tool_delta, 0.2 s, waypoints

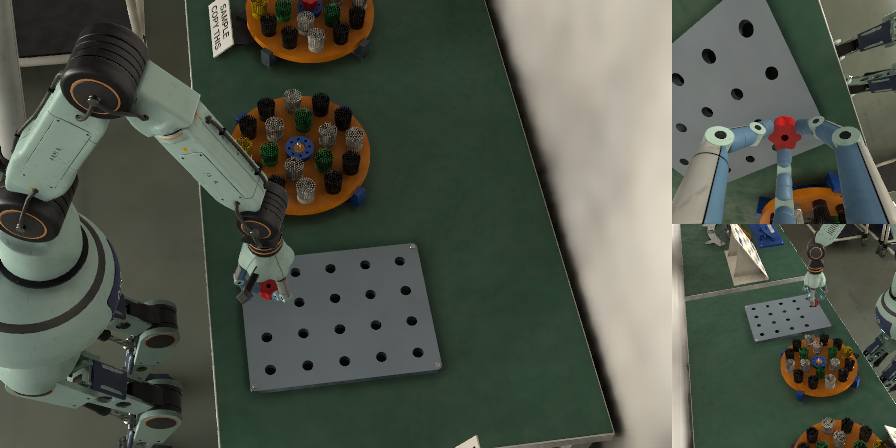R -82 1555 841, 1 100 0, -62 1 78, 28, tips 0 -21 146, 20 11 146, -19 11 146. Base. Camera 1649, 2 85 53, 100 -3 0

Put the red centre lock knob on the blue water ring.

R479520469500500487485t500528484i466480474m535479473 B500500500
